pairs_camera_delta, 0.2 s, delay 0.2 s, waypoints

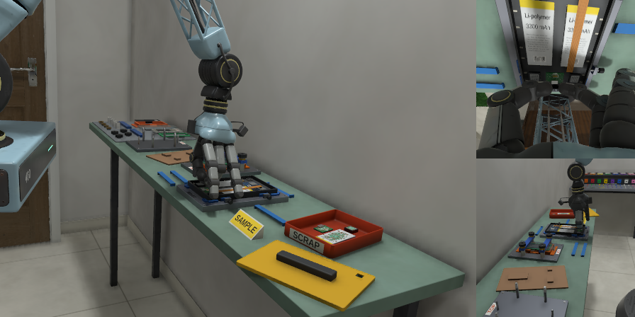R -82 60 1070, -14 98 13, 51 19 -84, 10, tips 0 -18 157, 30 114 166, 0 15 160, -30 106 170. Camera 360, 8 -97 -23

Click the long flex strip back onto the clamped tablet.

position x=+14 y=-19 z=+0 rotation rx=+1.6 ry=-14.7 rz=-3.7 grip=+4 thumb thumb_x=+0 thumb_y=-1 thumb_z=+0 index index_x=+0 index_y=+7 index_z=-6 middle middle_x=+0 middle_y=+2 middle_z=+0 ring ring_x=+0 ring_y=+16 ring_z=-11
